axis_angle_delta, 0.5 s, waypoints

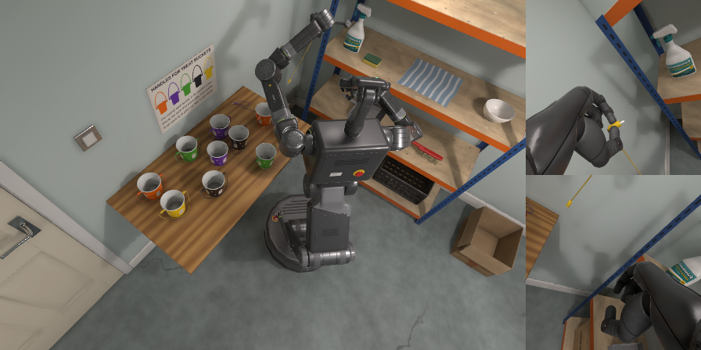R 469 -174 1003, 23 11 -97, 87 41 26, 11, tips 18 28 106, 18 65 108, 7 43 74, -10 40 66, -21 39 60. L 575 20 1304, 30 -5 -95, -93 18 -31, 0, tips 17 -36 107, 19 -54 108, 7 -45 63, -10 -43 56, -22 -42 51. Base. Camera -697 489 2143, 51 -11 -85, -11 -99 7

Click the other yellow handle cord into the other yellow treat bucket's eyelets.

right position: 0.0 0.0 0.0; gripper: 1.1; thumb: 0.0 0.0 0.0; index: 0.0 0.0 0.0; middle: 0.0 0.0 0.0; ring: 0.0 0.0 -0.1; little: 0.0 0.0 0.0
left position: -0.5 -5.2 0.3; rotation: -0.37 -0.16 0.91 1.1; gripper: 0.0; thumb: 0.1 -1.0 -0.4; index: 0.3 1.5 -1.2; middle: 0.0 0.0 0.1; ring: 0.0 0.0 0.0; little: 0.1 0.1 0.1
base: 0.0 0.0 0.0
